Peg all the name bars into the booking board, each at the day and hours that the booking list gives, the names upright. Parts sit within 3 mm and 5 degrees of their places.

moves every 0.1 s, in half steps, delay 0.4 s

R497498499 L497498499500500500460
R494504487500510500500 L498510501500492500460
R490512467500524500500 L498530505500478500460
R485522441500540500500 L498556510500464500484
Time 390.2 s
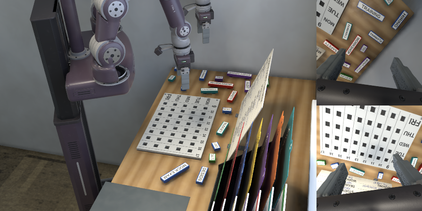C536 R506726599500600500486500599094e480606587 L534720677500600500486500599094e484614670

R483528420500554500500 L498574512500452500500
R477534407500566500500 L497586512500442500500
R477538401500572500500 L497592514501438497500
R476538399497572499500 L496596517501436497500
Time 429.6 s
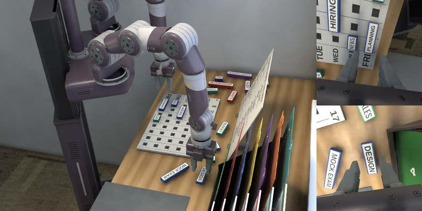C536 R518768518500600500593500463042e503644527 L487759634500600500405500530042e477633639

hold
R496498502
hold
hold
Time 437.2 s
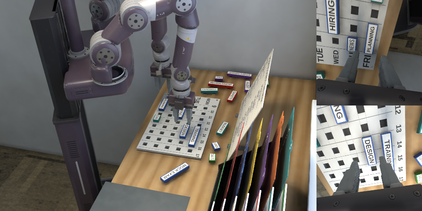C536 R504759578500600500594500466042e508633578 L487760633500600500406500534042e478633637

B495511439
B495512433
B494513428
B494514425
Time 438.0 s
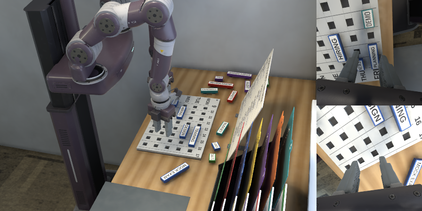C536 R483759561500600500578500437042e488633561 L485760619500600500422500563042e478633626

B494516415
B494516415
B494515417
B494515420
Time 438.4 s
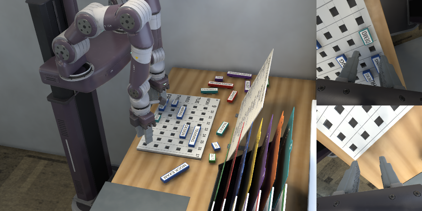C536 R465759554500600500561500420042e470633553 L480760609500600500439500580042e476633618

B494514422
B494513426
B494513431
B495512436
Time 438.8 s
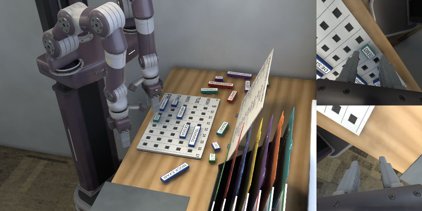C536 R445759551500600500539500408042e450633549 L474760601500600500461500592042e472633611

B495511442
R501498502 B496509448
B496508455
B497507462
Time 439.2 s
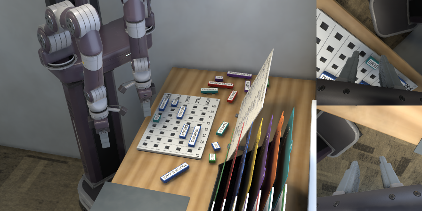C536 R426759553500600500516500401042e428633550 L465760595500600500484500599042e465633604

B497506470
B498504478
B499502486
hold
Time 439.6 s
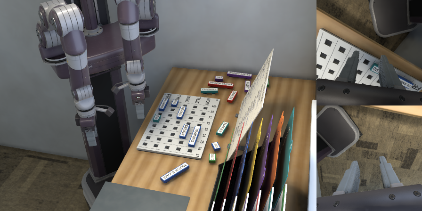C536 R415759556500600500503500400042e417633553 L460760592500600500497500600042e461633601

hold
hold
hold
hold
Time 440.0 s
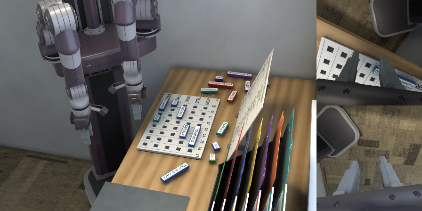C536 R412759558500600500498500400042e413633555 L459760592500600500502500600042e460633601

L521500513500494500500
L544502522500488500500e536500502
Re498500501 L567502534500482500500e558500492
L583504545500476500500
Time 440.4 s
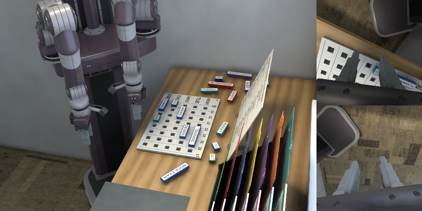C536 R412759558500600500498500400042e413633555 L458760592500600500502500600042e460633601

L593506549500474500500
L598506551499472498500
L599504553499472498500
L599504553499472498500
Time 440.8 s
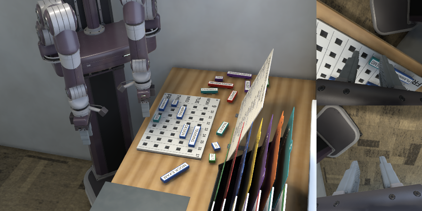C536 R412759558500600500498500400042e413633555 L469760597500600500492500600042e467633601

L599504553501472497500
L600506550501470497500
L600506550501470497500
L600504550501472497500
